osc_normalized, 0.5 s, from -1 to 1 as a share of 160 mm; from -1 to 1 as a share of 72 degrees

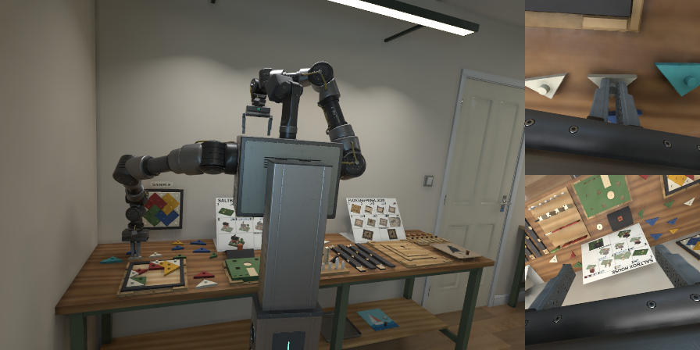R 381 65 1452, 0 0 -100, 0 100 0, 110. L 421 609 824, 0 0 -100, 4 100 0, 11. Base. Camera -903 260 1434, 97 -18 -14, -17 -98 8

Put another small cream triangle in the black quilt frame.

[0.000, 0.000, 0.000, 0.000, 0.000, 0.000, -1.00, -0.116, -0.064, 0.287, 0.000, 0.000, 0.000, 1.00, 0.000, 0.000, 0.000]
